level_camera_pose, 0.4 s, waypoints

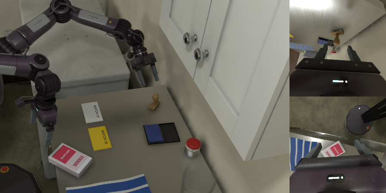R -282 1027 922, -19 97 -13, -57 0 82, 110. L 127 1105 1347, 40 71 -58, 83 0 56, 66. Camera 1217, 6 67 74, 100 -9 0
R429757480481597487443500582110 L532776587540571442583500556066

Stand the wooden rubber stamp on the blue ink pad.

R429757481481597485438500578110 L539788574540567438584500554066
